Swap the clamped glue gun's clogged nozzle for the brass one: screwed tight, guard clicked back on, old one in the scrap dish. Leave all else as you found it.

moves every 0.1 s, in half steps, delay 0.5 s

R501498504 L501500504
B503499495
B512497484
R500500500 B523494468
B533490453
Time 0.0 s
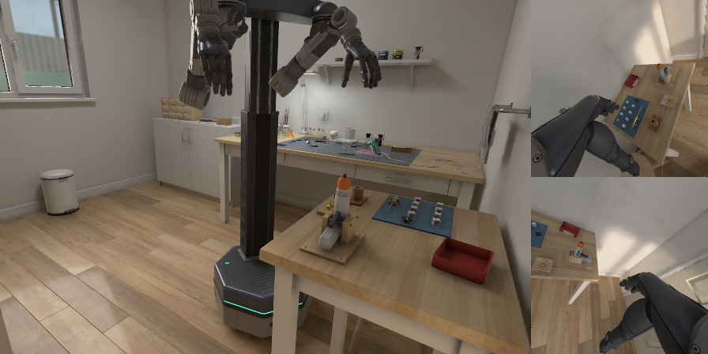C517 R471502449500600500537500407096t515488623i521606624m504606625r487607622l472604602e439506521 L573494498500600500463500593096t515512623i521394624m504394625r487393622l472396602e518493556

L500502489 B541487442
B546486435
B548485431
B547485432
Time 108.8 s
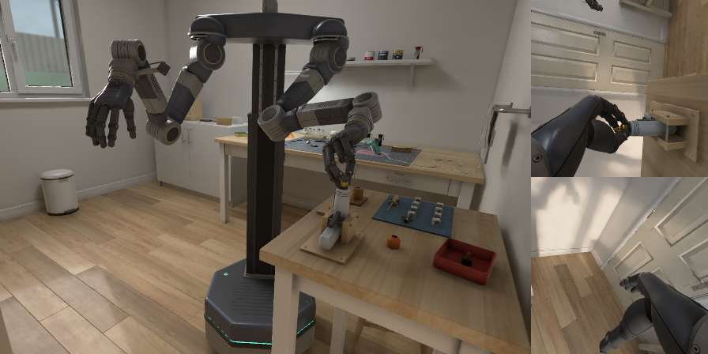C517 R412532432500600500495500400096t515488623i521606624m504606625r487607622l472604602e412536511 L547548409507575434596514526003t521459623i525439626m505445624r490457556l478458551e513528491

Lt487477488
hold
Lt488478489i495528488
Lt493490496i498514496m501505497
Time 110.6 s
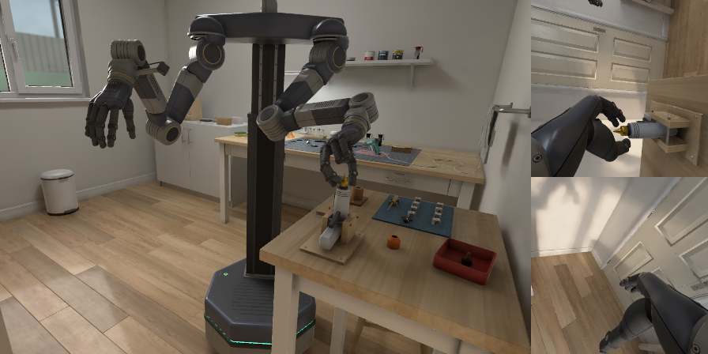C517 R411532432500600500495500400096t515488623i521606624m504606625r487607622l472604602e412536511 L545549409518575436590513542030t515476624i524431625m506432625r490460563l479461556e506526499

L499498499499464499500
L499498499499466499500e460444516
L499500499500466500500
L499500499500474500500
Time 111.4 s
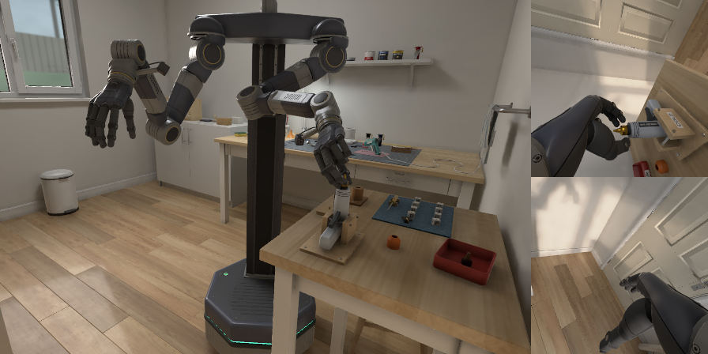C517 R411532432500600500495500400096t515488623i521606624m504606625r487607622l472604602e412536511 L545549409549575455555514583027t515474624i524432625m507432626r490460566l478461559e488508511

hold
Lt500496500i500505500m500506499
Lt500496500i500505500m500506500
Lt500496500i500505500m500505500
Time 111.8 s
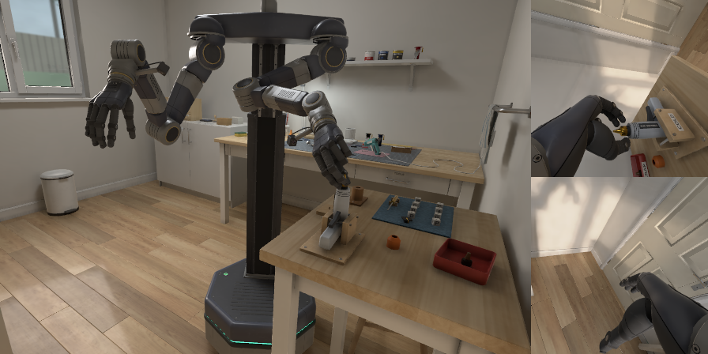C517 R411532432500600500495500400096t515488623i521606624m504606625r487607622l472604602e412536511 L545549409552575458550513586027t515474624i524432625m507432626r490460566l478461559e487505511

Lt500498500i500505500m500501500
Li500501500m500502499
Lt501484495i498507497m499509496r500500498l501500499
Lt503472488i497513494m499514493r500500497l501500497
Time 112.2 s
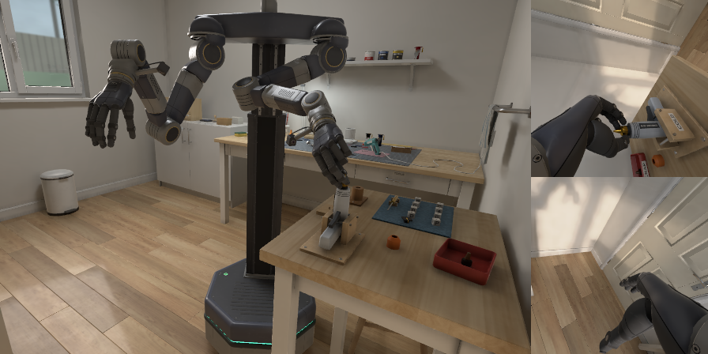C517 R411532432500600500495500400096t515488623i521606624m504606625r487607622l472604602e412536511 L545548409552575458550513586015t515469624i524439625m507440625r490460566l478461559e486505511

Lt503474490i498512495m499512494r500500497
L503502503500512500500i498513495r500500497l501500497
L501502504500528500500t503473488i497516494r500500497
L503502506500536500500t503469486i496518493m500509496r500500497l501499498
L503502506501538501500t503467484i496520492m500511495r500500497l500500498e541556479
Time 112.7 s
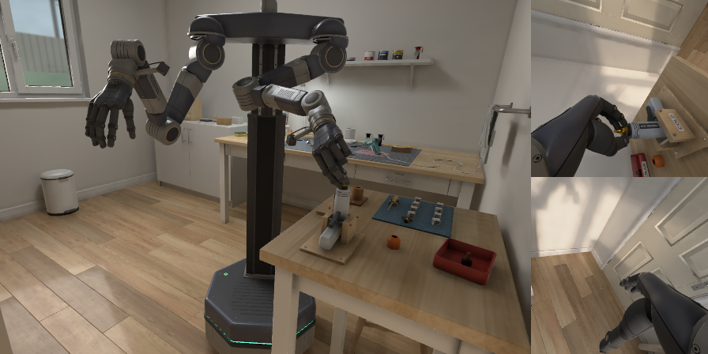C517 R411532432500600500495500400096t515488623i521606624m504606625r487607622l472604602e412536511 L545548409552575458550513586010t515467624i524441625m506443625r490460565l479461559e487505511

L503502506501540501500i496521491l500500498
L501504504500540500500t502469485r500499497l500500498
L500504506501540499500i495522490l500499498e546538464
L500504506503542500500
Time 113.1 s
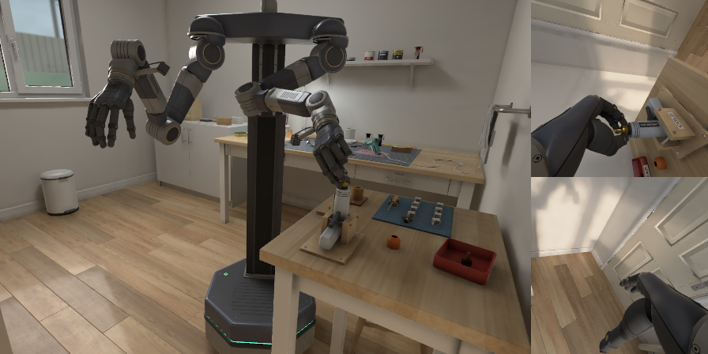C517 R411532432500600500495500400096t515488623i521606624m504606625r487607622l472604602e412536511 L545548409546574451560514579007t516465624i524440625m506446623r490460561l479461555e492515511

L500504506501542501500t498470485r499499499l500499499
L500504506501542501500e546518455
L500504506501542499500t495471485i493524489m499508495r500499499l500499500
L498504507501542499500
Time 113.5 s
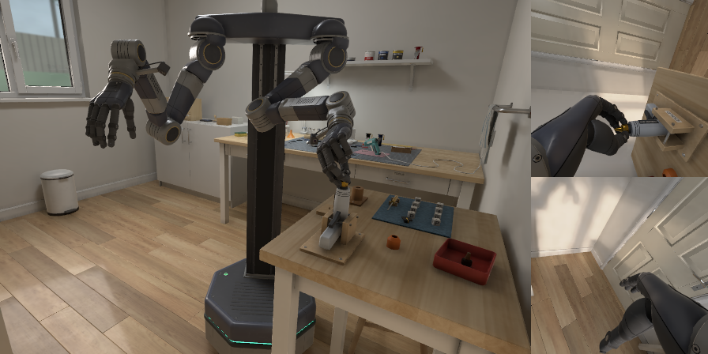C517 R412532432500600500495500400096t515488623i521606624m504606625r487607622l472604602e412537511 L546548409531574440580514558005t519463623i525439626m506448624r490459558l479460552e502524505

L500504506500542500500t494473487i492520492r500498499e543504450
L500506503501544499500t499472486i490514495m499511491
L499506504501534499500t498476488i491513495m500510492
Lt497481491m502509493
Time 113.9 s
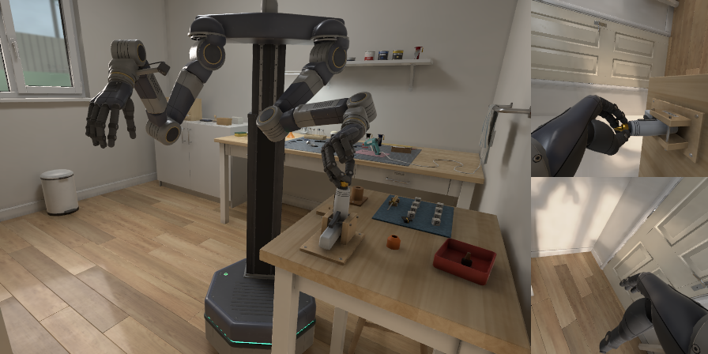C517 R412532432500600500495500400096t515488623i521606624m504606625r487607622l472604602e412536511 L546548409512574434593514533003t522461622i527438626m506449624r490458557l478459551e512529495

Lt495490496i496514495m503507495r500501501
Lt491495499i495511497m501505496r500501502l501501501
Lt492495499i495513496
Lt496497499i498506498m500502499r499500500l500500501
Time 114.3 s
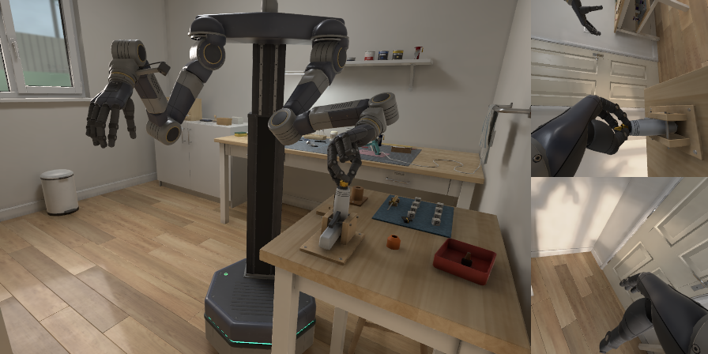C517 R412532432500600500495500400096t515488623i521606624m504606625r487607622l472604602e412536511 L547548410493575434599514505000t522457621i526442625m502448624r490457556l478458551e521529485

Lt500498499i501501500m500499500r500499499l500499499
Lt500500499i501499499m500498500
Lt500501499i501498499m500496500l500500499
L494498503510502499500t499503500i501497499m500495500r500500499
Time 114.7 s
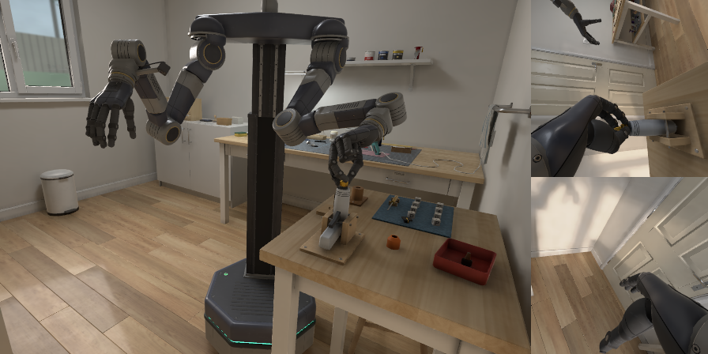C517 R412532432500600500495500400096t515488623i521606624m504606625r487607622l472604602e412536511 L547548409491575434599514502001t524459622i526438626m505448624r490458557l479459552e521529484

L493490501524504496500t496506501i499496500m500490501r500501502l500501501
L496480501528504495500t493515502i498492500m501482500r500502504l501502503
L501474499521502496500t490521502i498492500m502483500r500501503l501502505
L501476499517502497500t492517502i498495500m502490500r500503504
L507472496514500497500t497506501m501497501r500502504e520492478
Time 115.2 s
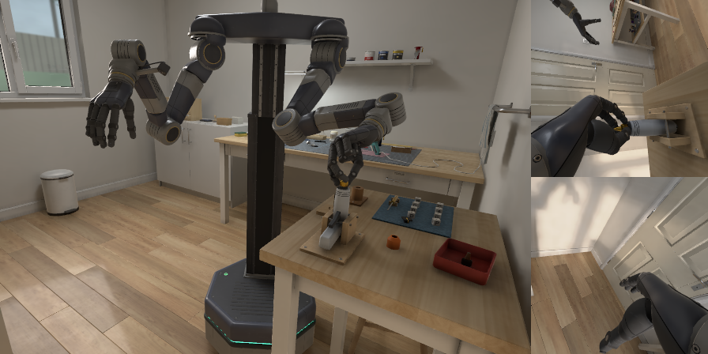C517 R412532432500600500495500400096t515488623i521606624m504606625r487607622l472604602e412536511 L547548409491575435599513502004t525460621i527436625m504447624r490457556l478458551e521528484

L507470496513500496500t500498501l500500502e561528497
L503470500514502497500m500501500r500500502e596550510
L499472501516502499500t500498500r500500502l500500502e606542509
L499470501516502499500e599522499
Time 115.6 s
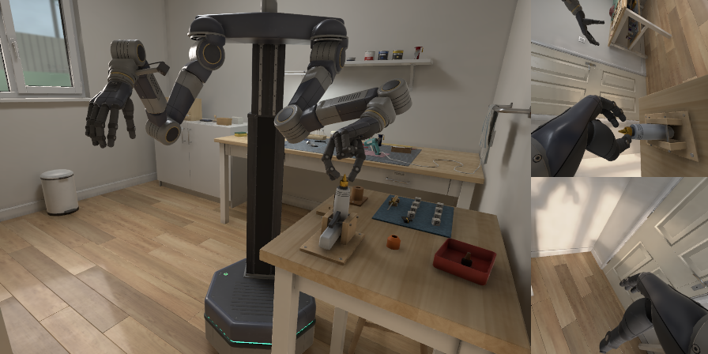C517 R411532432500600500495500400096t515488623i521606624m504606625r487607622l472604602e412536511 L546545409492586450599510502036t517479624i525428625m506427625r490459560l479461555e523524477

L499468501513502499500r500499501l500500502e589506491
L500466500513502499500r500499501e582494487
L507462496520502497500e592476474
L521460490527502496500e608452465
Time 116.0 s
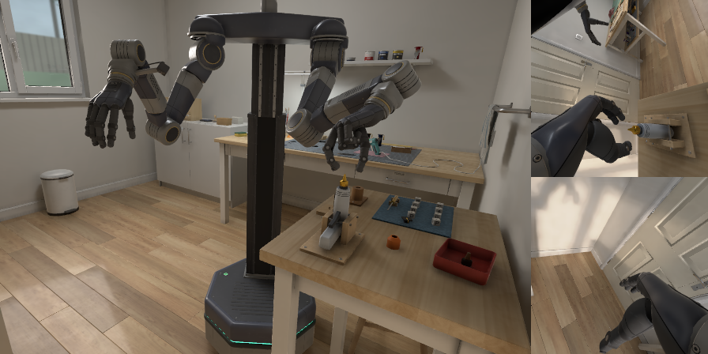C517 R411532432500600500495500400096t515488623i521606624m504606625r487607622l472604602e412536511 L546539409494591458600507502039t515480625i524427625m506426625r490461564l478461557e535529477

L544468485534502495500e611434462
L567482477537500495500e601418460
L582492473530498496500e588420473
L589498474514492497500e576434493
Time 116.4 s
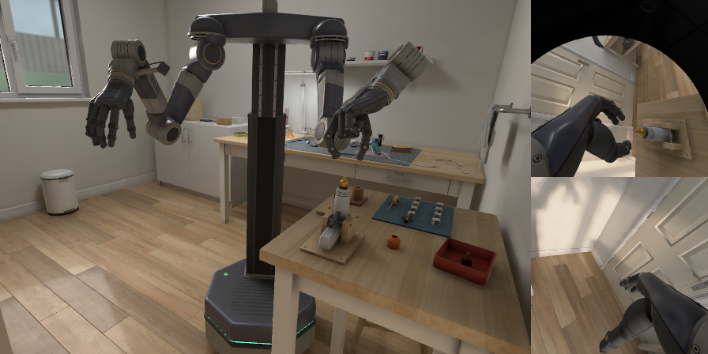C517 R411532432500600500495500400096t515488623i521606624m504606625r487607622l472604602e412537511 L546531409495596471600505502038t515479624i524427625m506427625r490460566l478461560e560530474

L582508479501484499500e566460511
L562524484497476500500e542490520
L540544489499472501500e518518524
L518566496500470500500
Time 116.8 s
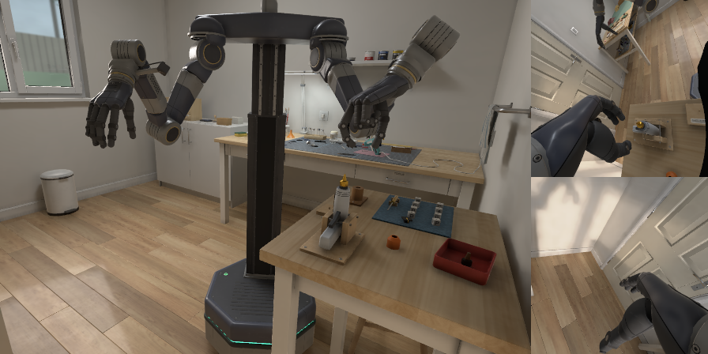C517 R412532432500600500495500400096t515488623i521606624m504606625r487607622l472604602e412537511 L558526405499600496600501502038t515479624i524427625m506427625r490460566l478461560e582514466

L506586500499470499500
L500600500499470499500
L499604501500470500500
L500598503500470500500
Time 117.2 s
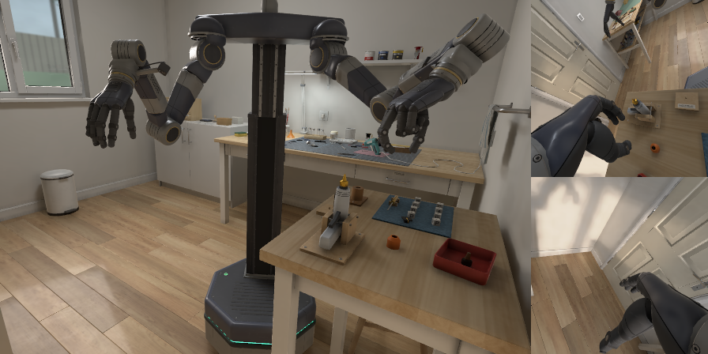C517 R412532432500600500495500400096t515488623i521606624m504606625r487607622l472604602e412536511 L574529401500600500599500516038t515479624i524427625m506427625r490460566l478461560e592510470

L500584503499470499500
L500562503499472499500
L500540503497474500500
L499522501499480501500
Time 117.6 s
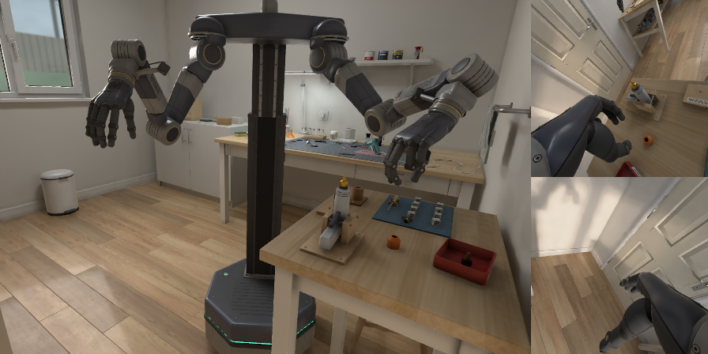C517 R412532432500600500495500400096t515488623i521606624m504606625r487607622l472604602e412537511 L575550400500600500592500538038t515479624i524427625m506427625r490460566l478461560e589523479

L499510501500486500500
hold
L500500503
hold
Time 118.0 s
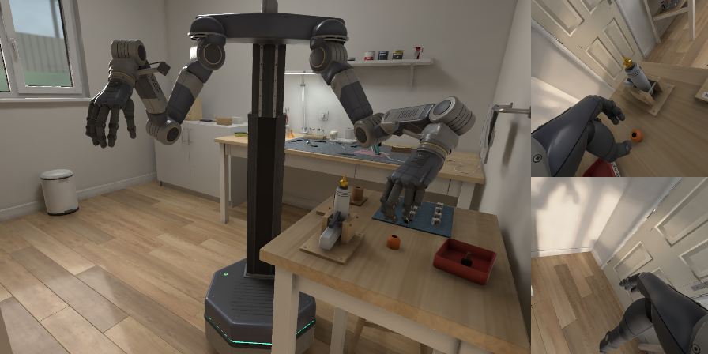C517 R412532432500600500495500400096t515488623i521606624m504606625r487607622l472604602e412536511 L575566400500600500582500558038t515479624i524427625m506427625r490460566l478461560e585531486

hold
L501506504
L501516504
L503530503
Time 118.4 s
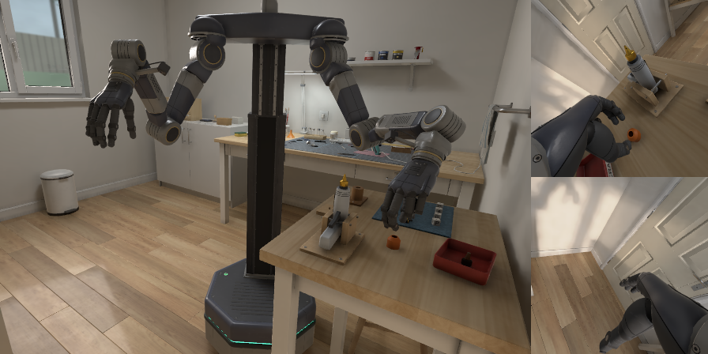C517 R412532432500600500495500400096t515488623i521606624m504606625r487607622l472604602e412537511 L575569400500600500576500564038t515479624i524427625m506427625r490460566l478461560e584533488

L501540501
L500536503
L500526503t500496500i500505500m500504500
L500518503t500495500
L499512501i500505500m500505500
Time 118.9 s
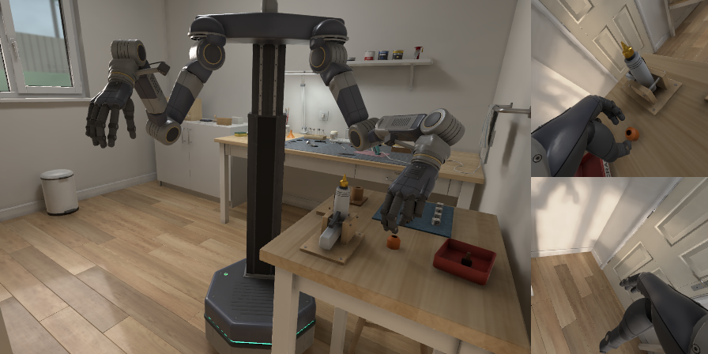C517 R412532432500600500495500400096t515488623i521606624m504606625r487607622l472604602e412537511 L576573400500600500576500564038t515479624i524427625m506427625r490460566l478461560e583533488

Lt500496500i500505500m500505500
L501500501t500496500i500505500m500505500
Lt500496500i500506500m500505500
Lt500501500i500503500m500505500
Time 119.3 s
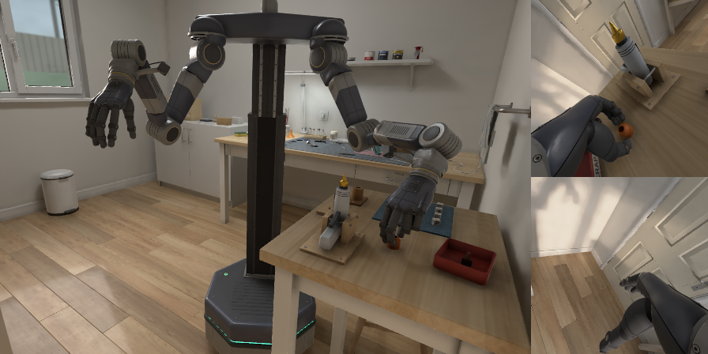C517 R412532432500600500495500400096t515488623i521606624m504606625r487607622l472604602e412537511 L576579400500600500576500564031t515476624i524431625m506430625r490460566l478461560e582534489

L500498503t500496499i499502499m500501499
L500492503t501489497i499504498m500502498r500500498l501500498
L499484501t501482495i499507498m500505498r500500497
L497466503t501482495i499508498m500507498l501500497
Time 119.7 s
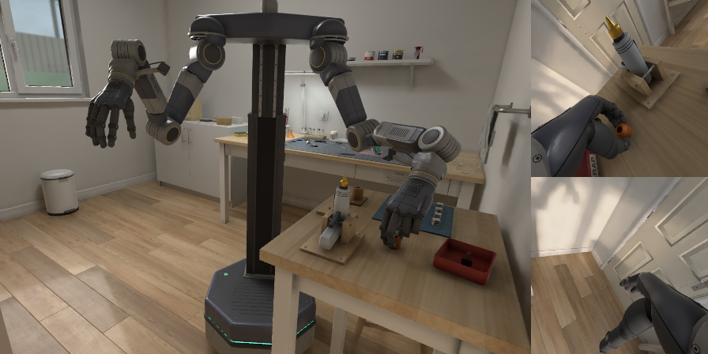C517 R412532432500600500495500400096t515488623i521606624m504606625r487607622l472604602e412537511 L576580400500600500577500564023t515473624i524435626m506435625r490460566l478461560e582534489

L493448504i498509497m500508497r500500497
L482430507i498510497r500500497l501500497e510492496
L472416508
L466408511r499500497l500500498
